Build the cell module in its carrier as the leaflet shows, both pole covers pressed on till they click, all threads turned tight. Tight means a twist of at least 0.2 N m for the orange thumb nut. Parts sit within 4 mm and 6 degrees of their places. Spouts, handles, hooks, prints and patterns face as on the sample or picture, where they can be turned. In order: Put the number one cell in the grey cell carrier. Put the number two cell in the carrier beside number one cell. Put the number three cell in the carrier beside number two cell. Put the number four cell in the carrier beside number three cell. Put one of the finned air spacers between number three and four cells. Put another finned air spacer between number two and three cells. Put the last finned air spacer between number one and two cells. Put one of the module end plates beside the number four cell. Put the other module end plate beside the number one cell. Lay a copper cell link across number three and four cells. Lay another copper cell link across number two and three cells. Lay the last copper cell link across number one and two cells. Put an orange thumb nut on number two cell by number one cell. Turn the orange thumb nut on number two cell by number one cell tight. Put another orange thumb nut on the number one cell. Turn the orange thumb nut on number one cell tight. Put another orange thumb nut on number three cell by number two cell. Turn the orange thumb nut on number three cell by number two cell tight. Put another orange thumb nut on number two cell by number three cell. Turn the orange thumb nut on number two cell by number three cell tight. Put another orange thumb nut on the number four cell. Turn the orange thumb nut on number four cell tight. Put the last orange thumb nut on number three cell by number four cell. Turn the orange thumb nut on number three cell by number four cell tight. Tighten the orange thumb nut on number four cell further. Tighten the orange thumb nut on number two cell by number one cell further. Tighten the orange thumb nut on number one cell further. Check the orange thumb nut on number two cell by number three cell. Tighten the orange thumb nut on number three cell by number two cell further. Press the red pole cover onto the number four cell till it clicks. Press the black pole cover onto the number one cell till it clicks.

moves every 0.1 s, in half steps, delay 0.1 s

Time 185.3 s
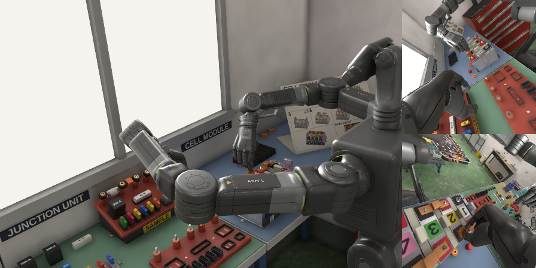C524 R529680573501600500460501408000t515535625i516558625m506544575r490541566l478539559e610631614 L467664530500600500428500431024t515481624i515426626m506457574r490460566l478461559e486627452

R504510504500592500500i499502501e544426508
R504510504500582500500i499503501e527422494
R506510503499574499500e506422481
R506510503500572497500e494422473
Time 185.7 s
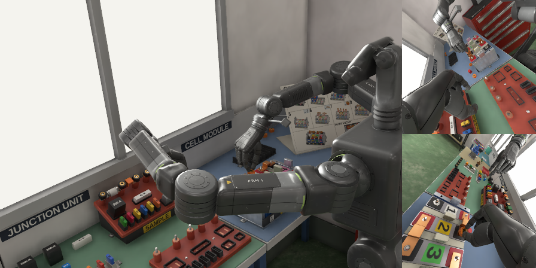C524 R529680574500600500413500451000t515535625i516557626m506544575r490541566l478539559e620617616 L467664530500600500428500431024t515481624i515426626m506457574r490460566l478461559e486627452

R506510503500572497500i499504501e487444475
R507510501501572499500e484486488
R504510501501572499500e477528501
R504508501501586499500i499503500e463546502
